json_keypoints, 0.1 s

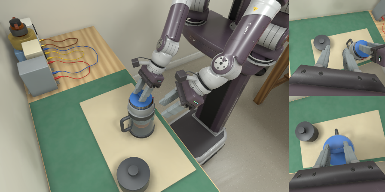R 550 1 1064, 51 -7 -86, -15 -99 -1, 39. L 567 164 1157, 57 -37 -73, -54 -84 0, 39. Camera 871 448 1678, -40 -53 -75, -79 61 0
{"right": {"points": [488.9, 8.9, 1166.7, 554.3, 30.2, 1064.1, 545.7, -28.0, 1063.4]}, "left": {"points": [498.2, 208.0, 1244.9, 550.9, 139.1, 1156.8, 582.6, 188.9, 1156.7]}}

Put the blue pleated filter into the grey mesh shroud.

{"right": {"points": [488.6, 9.3, 1161.7, 551.3, 11.7, 1058.9, 548.3, -8.6, 1058.6]}, "left": {"points": [498.2, 207.8, 1244.9, 550.9, 139.0, 1156.8, 582.6, 188.7, 1156.7]}}
